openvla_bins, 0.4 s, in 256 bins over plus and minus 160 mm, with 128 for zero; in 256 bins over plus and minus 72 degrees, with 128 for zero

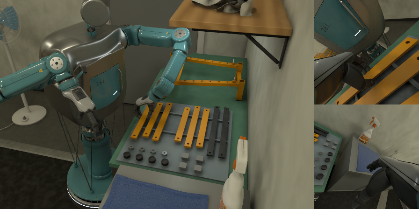R -233 68 945, 1 82 57, 69 41 -60, 96, tips 15 -12 123, 21 106 124, 4 106 125. L -64 57 1363, 0 82 57, 97 14 -22, 23, tips 15 -28 124, 24 -66 125, 7 -67 125. Base. Camera 852, -1 -82 -57

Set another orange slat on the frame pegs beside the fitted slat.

128 128 128 128 128 128 255 128 128 128 128 128 128 128 128 128 128 114 119 128 128 128 22 128 128 128 128 128 128 128 128 128 128 128 128
